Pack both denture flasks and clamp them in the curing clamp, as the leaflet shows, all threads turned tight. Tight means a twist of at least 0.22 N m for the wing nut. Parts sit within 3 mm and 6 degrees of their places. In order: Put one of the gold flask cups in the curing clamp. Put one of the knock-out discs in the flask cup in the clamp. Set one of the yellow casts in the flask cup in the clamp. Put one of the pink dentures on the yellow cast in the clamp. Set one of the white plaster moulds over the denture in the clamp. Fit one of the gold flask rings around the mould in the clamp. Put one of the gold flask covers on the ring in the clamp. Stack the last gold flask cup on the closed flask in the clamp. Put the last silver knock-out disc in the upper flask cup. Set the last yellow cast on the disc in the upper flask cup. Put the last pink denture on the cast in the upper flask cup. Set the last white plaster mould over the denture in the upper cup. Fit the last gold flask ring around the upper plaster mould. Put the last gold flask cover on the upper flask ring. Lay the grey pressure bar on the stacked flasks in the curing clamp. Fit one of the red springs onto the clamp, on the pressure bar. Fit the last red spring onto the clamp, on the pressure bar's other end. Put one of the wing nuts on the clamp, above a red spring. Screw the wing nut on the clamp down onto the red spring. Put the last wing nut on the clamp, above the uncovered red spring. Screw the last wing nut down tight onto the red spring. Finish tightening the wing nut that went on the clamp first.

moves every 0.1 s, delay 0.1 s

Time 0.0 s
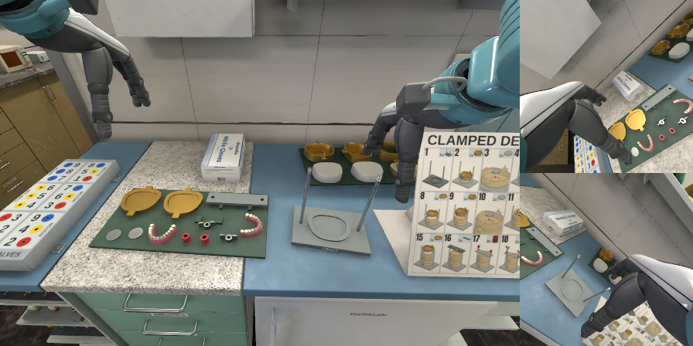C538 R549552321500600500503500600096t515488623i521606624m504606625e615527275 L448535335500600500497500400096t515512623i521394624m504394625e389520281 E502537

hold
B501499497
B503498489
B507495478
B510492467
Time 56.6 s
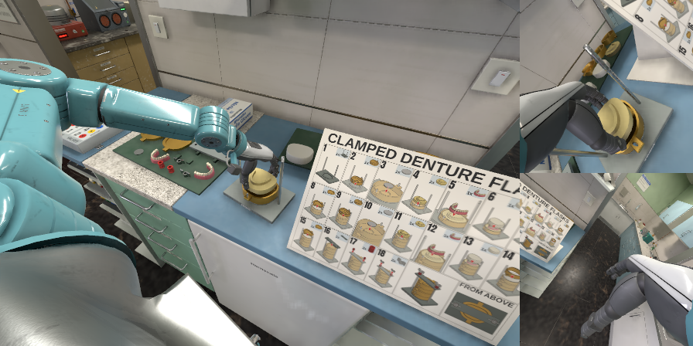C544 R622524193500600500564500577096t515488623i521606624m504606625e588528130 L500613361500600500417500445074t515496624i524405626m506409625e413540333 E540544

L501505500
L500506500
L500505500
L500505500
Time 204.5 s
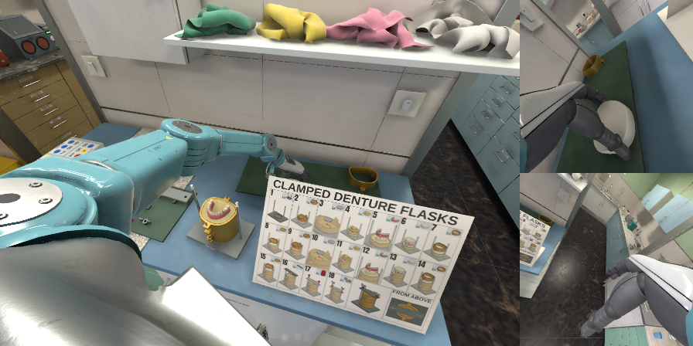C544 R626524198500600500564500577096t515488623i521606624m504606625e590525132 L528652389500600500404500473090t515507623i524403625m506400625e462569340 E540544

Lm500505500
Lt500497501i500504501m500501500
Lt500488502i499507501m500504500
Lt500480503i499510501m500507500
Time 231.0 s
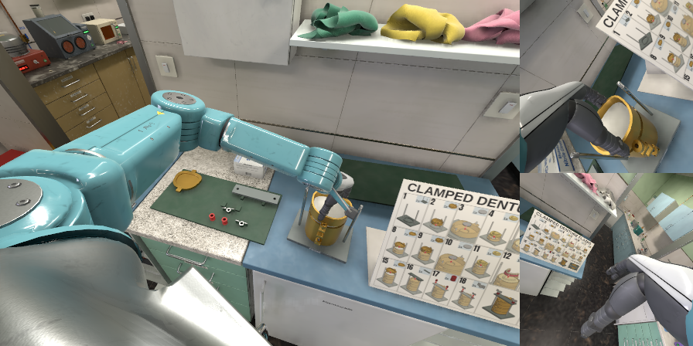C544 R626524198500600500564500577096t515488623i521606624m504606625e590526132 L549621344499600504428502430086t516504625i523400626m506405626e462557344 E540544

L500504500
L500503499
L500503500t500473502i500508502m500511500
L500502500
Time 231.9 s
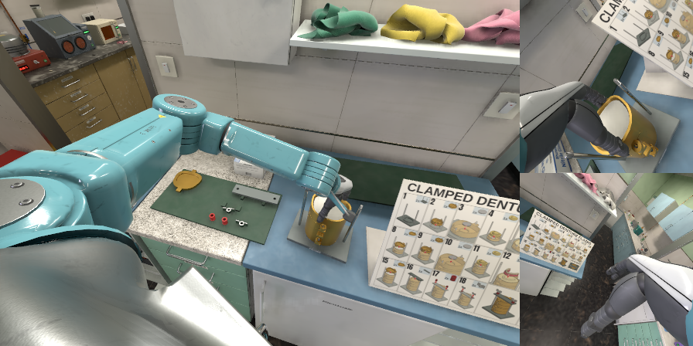C544 R626524198500600500564500577096t515488623i521606624m504606625e590526132 L549623344500600504428503431087t515503625i523399626m506405626e462558344 E540544

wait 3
L500500500t500479502i500507502m500510500
L500500500499500501500t500492501i500502501m500504500
Lt500501500i500499500m500499500
Lt500501500i500499500m500499500
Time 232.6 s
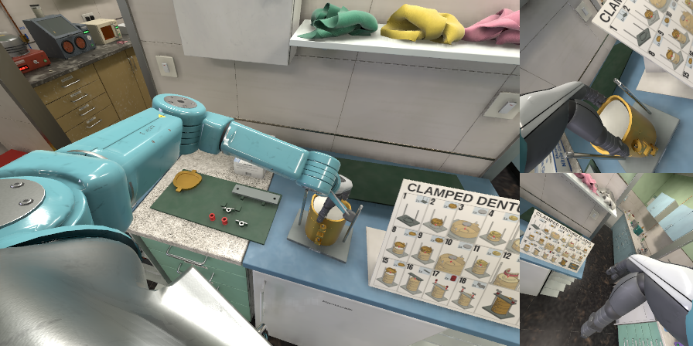C544 R626524198500600500564500577096t515488623i521606624m504606625e590526132 L549623344499600503428502430088t515504625i523399626m506404626e462558343 E540544

Lt500501500i500499500m500498500
Lt500501500m500498500
Lm500498500
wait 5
L500499500
L499490500
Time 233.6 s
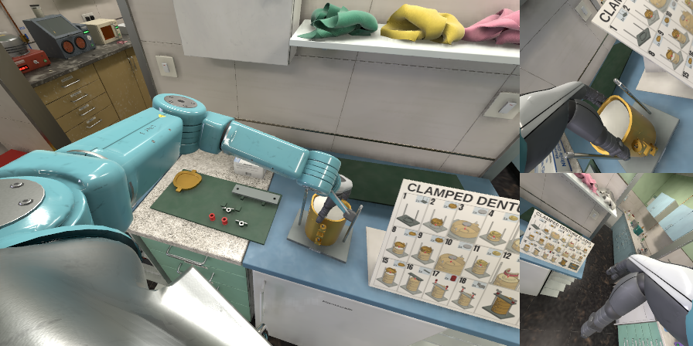C544 R626524198500600500564500577096t515488623i521606624m504606625e590526132 L549623344499600503428502431093t515507624i523398625m506401626e462558343 E540544

L499478500500499500500
L495464502500497500500t500501500i500499500m500496500
L489456505500495500500t500502499i500498499m500495499
L476462512500493500500t500503499e477479504
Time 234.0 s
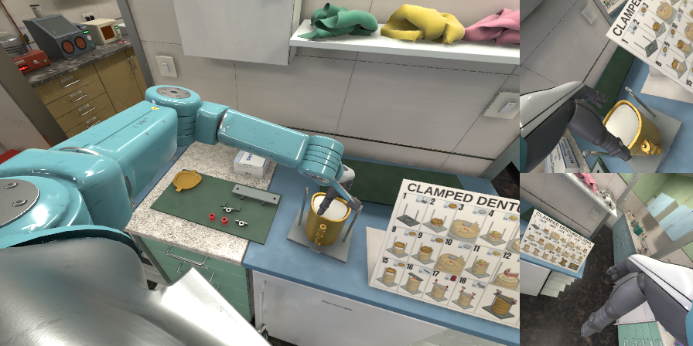C544 R626524198500600500564500577096t515488623i521606624m504606625e590526132 L547612345499600503430502428095t515508624i523397625m506399626e460555344 E540544

L464475518500492500500e466483502
L456492521499492500500m500499500e458493498
L453506522499492500500i501496499e455498495
L453515522500491501500
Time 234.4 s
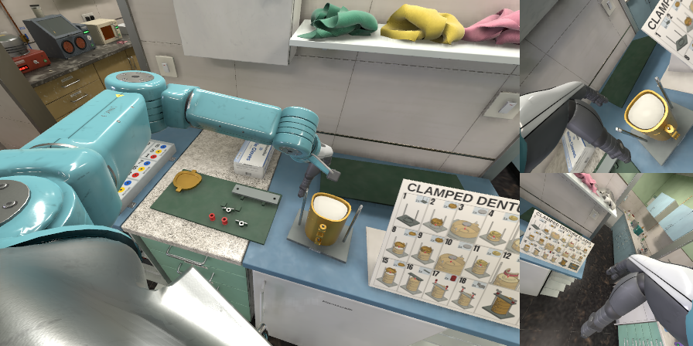C544 R626524198500600500564500577096t515488623i521606624m504606625e590526132 L532604352500600502439502421096t515510624i523400626m506396625e447548345 E540544

L454518522500491501500
L454519521499491500500
L453518522499491500500
L453518522500490500500
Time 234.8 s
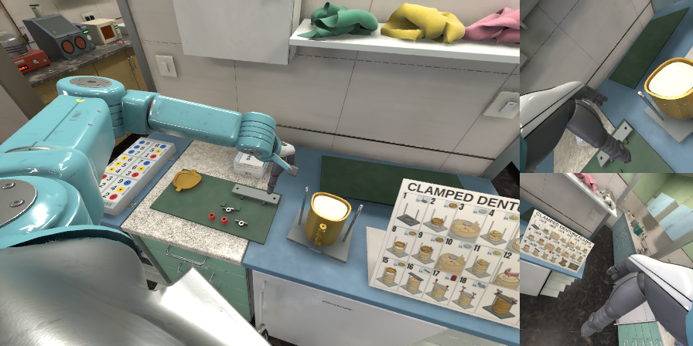C544 R626523198500600500564500577096t515488623i521606624m504606625e590525132 L512611362499600502450501414096t515510623i524396625m506395625e429549341 E540544

L454518522500490500500
L454518521500490500500
L454518522500490500500
L454518522499490500500
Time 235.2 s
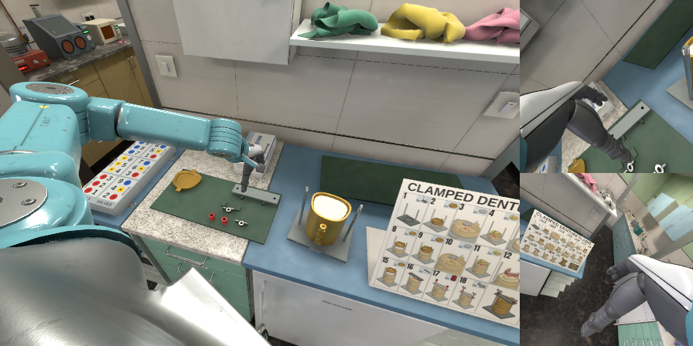C544 R626523198500600500564500577096t515488623i521606624m504606625e590525132 L492619371499600501463501407096t515510623i524396625m506395625e416549334 E540544

L454518522499490500500
L454518521500491500500
L454518521500491500500
L454518522500491500500
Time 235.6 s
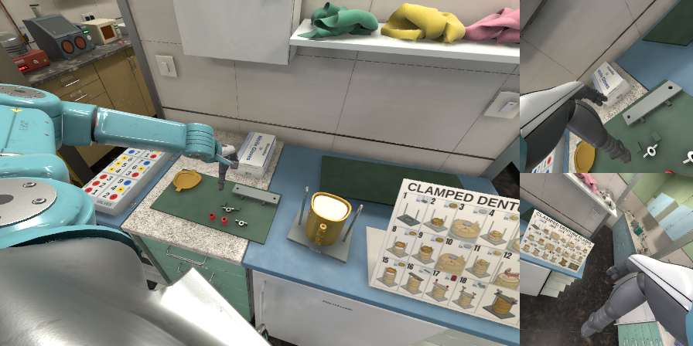C544 R626523198500600500564500577096t515488623i521606624m504606625e590525132 L473626380499600500476500403096t515510623i524396625m506395625e407547329 E540544

L453518522500491500500
L453518522500491500500
L454517521500491500500
L454518521500492500500
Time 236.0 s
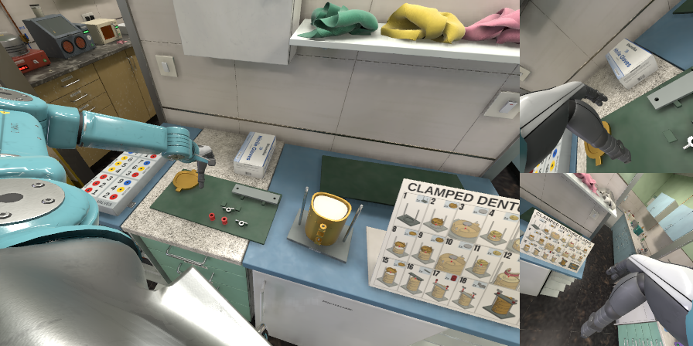C544 R626523198500600500564500577096t515488623i521606624m504606625e590525132 L453634389500600499489499401096t515510623i524396625m506395625e404546325 E540544

L455519521500492500500
L458519520500493500500
L463519518500494500500e508505507
L475518512500496500500
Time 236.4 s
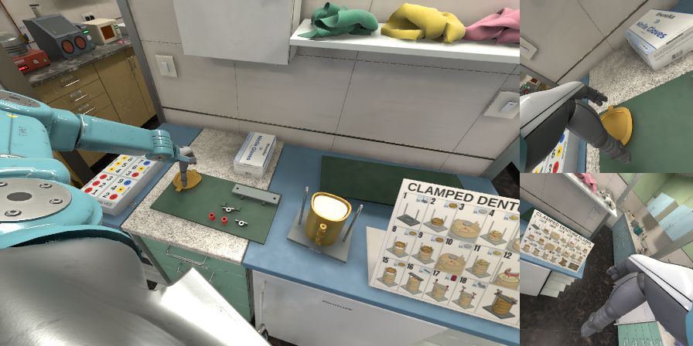C544 R626523198500600500564500577096t515488623i521606624m504606625e590525132 L434642398500600499500499400096t515510623i524396625m506395625e404548326 E540544

L488513507
L495509501
hold
L500501500
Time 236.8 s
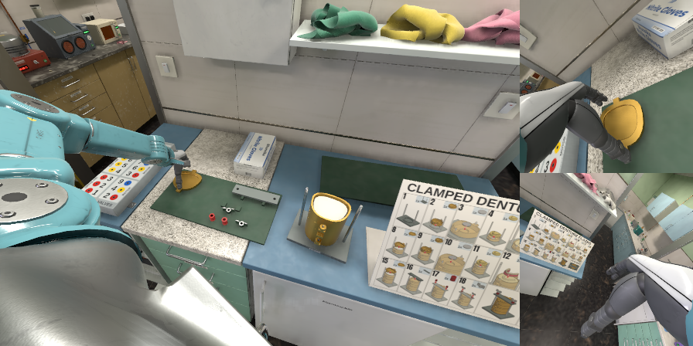C544 R626524198500600500564500577096t515488623i521606624m504606625e590526132 L429648400500600499502499400096t515510623i524396625m506395625e407550328 E540544

hold
hold
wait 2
L501508500501499500500
L501517500501498500500
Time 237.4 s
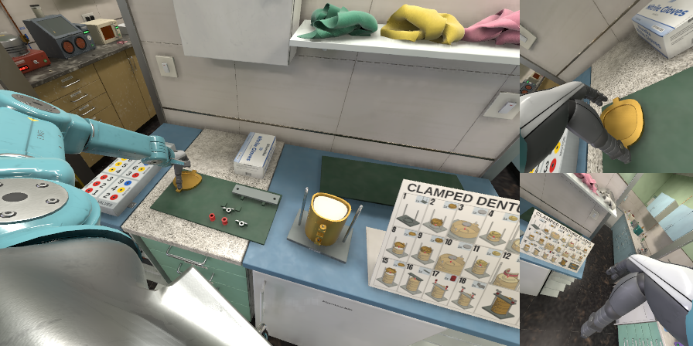C544 R626524198500600500564500577096t515488623i521606624m504606625e590526132 L429648401500600499502499400096t515510623i524396625m506395625e407551328 E540544

L501518500
L501514500
L500508500
hold
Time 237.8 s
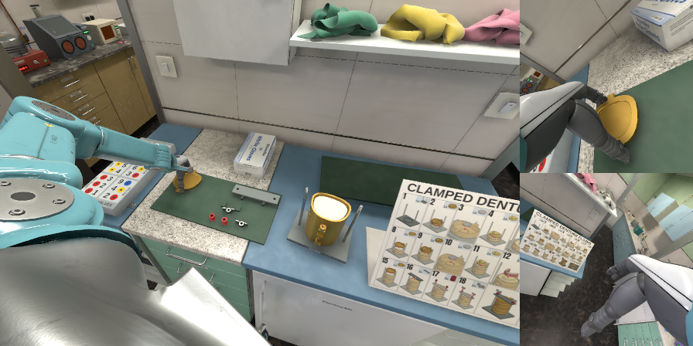C544 R626524198500600500564500577096t515488623i521606624m504606625e590526132 L429654400500600500504500400096t515510623i524396625m506395625e410554330 E540544

hold
hold
L500501500
L499502500
L499502500500501500500
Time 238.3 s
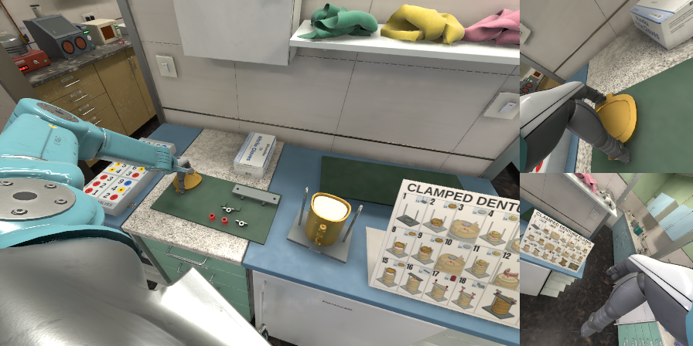C544 R626524198500600500564500577096t515488623i521606624m504606625e590526132 L430655401500600500504500400096t515510623i524396625m506395625e411555330 E540544

hold
Lm500499500
hold
Lt500494501i500503501m500503501
Lt500492501i500505501m500505500
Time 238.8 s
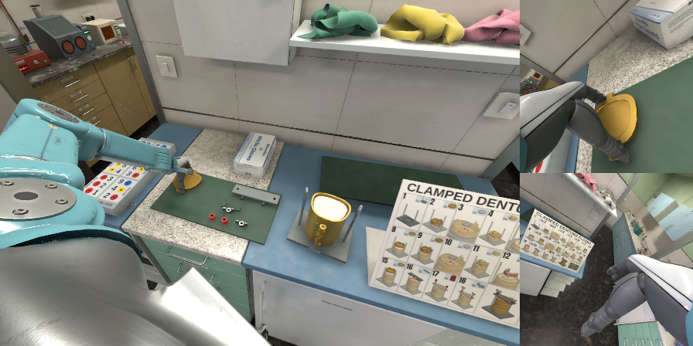C544 R626524198500600500564500577096t515488623i521606624m504606625e590526132 L429655401500600501503501400096t515510624i524396625m506396625e411555330 E540544

hold
Lt500495500i500503500m500505500
L500501499t500500501i500504499m500500501
Li500504500
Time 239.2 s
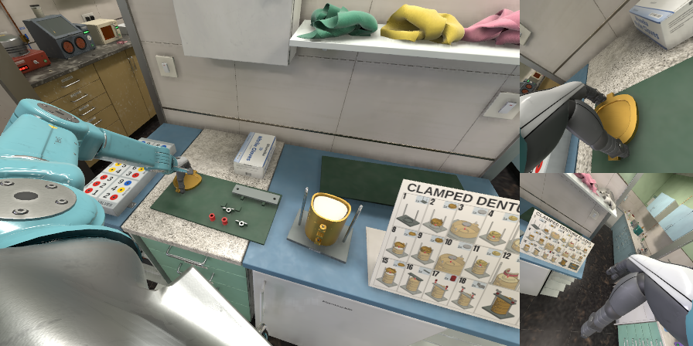C544 R626524198500600500564500577096t515488623i521606624m504606625e590526132 L429655401500600501503501400091t515504624i524400626m507397625e411555330 E540544

Lt500492501i500501501m500505501
Lt501478501i500505502m500511501
Lt501467499i499513502m500517500
Lt501467499i499516502m499519500
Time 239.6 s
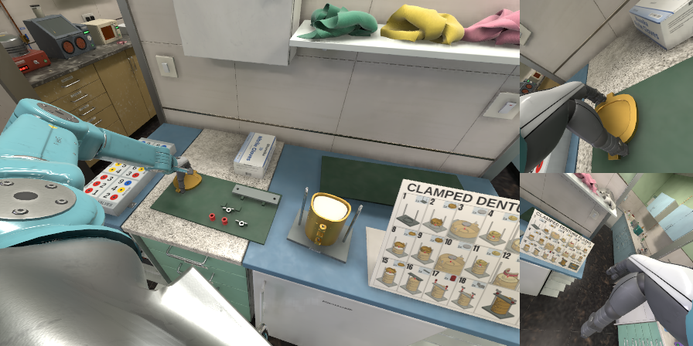C544 R626524198500600500564500577096t515488623i521606624m504606625e590526132 L429655401500600501503501400088t515501625i524401626m507397625e411555330 E540544

Lt501469499i499516502
hold
hold
L500496499
L501491499
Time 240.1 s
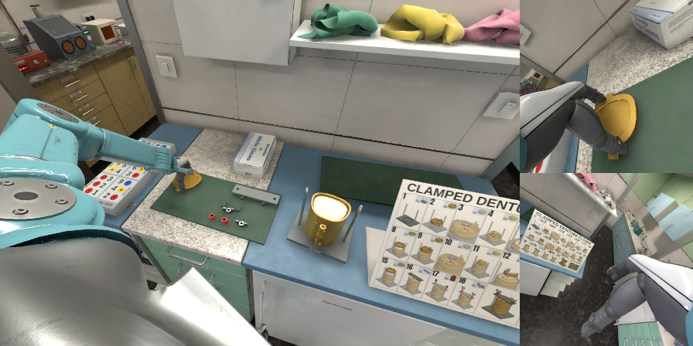C544 R626524198500600500564500577096t515488623i521606624m504606625e590526132 L429655401500600501503501400086t515501625i523402626m507398625e411555330 E540544

L509485498
L520481495
L534481492
L543480490500501500500
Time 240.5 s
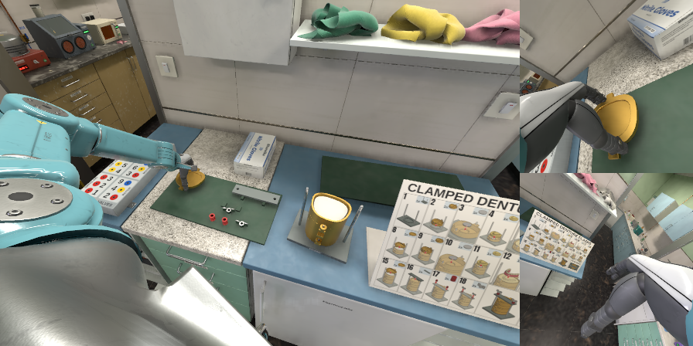C544 R626524198500600500564500577096t515488623i521606624m504606625e590526132 L435650399500600500503500400086t515501625i523402626m506398625e409553329 E540544

L550480488
L551481487500501500500
L552482487500502500500
L551482487e514501510
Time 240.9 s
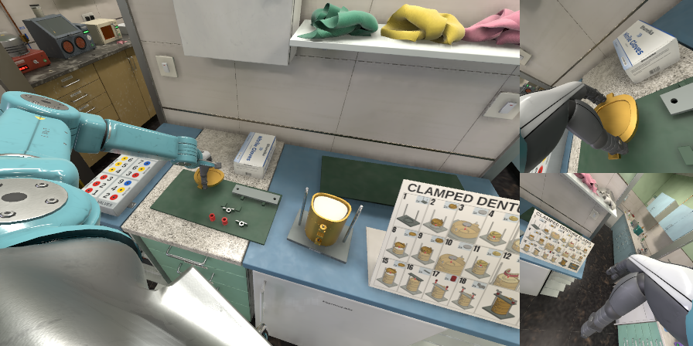C544 R626524198500600500564500577096t515488623i521606624m504606625e590526132 L456643394500600500502500400086t515501625i523402626m506398625e410552330 E540544

L552482487e518501512
L552483487500501500500e520502512
L552483487500502500500t499469499i500516502e524503513
L551483486500502499500e526503513
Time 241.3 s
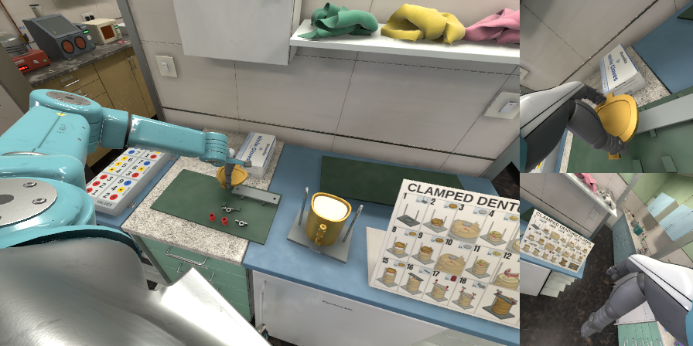C544 R626524198500600500564500577096t515488623i521606624m504606625e590526132 L477636388499600500500500400086t515501625i523402626m506398625e418553335 E540544

L551482486500502499500
L551482487
L552482487500502500500
L552483487
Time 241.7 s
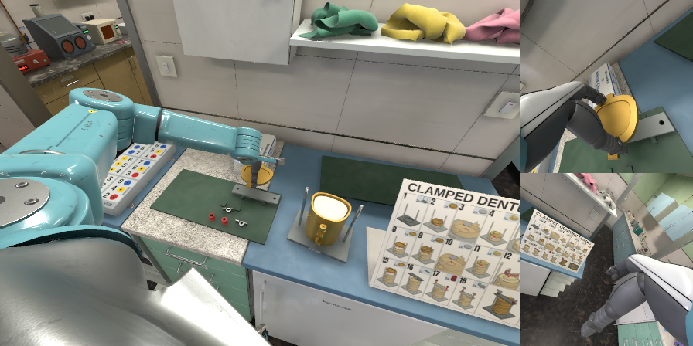C544 R626523198500600500564500577096t515488623i521606624m504606625e590526132 L499629383500600500498500400086t514501625i523402626m506398625e430554340 E540544

L552483487500502500500e541500509
L551483486e542498507
L551482486e544497505
L551482486500501499500
